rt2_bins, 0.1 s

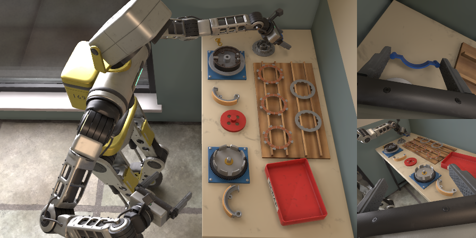R 305 -312 311, 37 89 -28, 93 -36 7, 110. L 565 624 60, 65 34 -68, 47 -88 1, 88. Base. Camera 483 -820 1435, -16 54 -82, 97 25 -2

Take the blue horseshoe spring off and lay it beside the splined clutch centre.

0 128 128 128 128 128 128 0 129 128 122 128 128 128 75 128 128 128
